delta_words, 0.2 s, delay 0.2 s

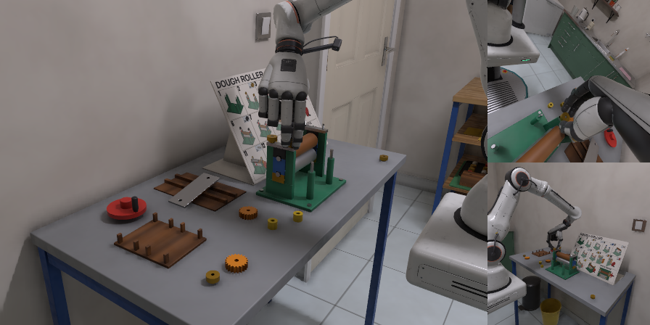R 114 326 957, -2 100 0, -15 0 -99, 19, tips 21 45 177, 34 86 178, 9 84 178, -14 57 94, -30 55 85. Base. Camera 496, 0 38 93, 100 -1 0

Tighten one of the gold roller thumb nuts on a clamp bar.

R right 1 cw 15 close 19t503529490i497489495m499489494r500500495l501501495 B500500500
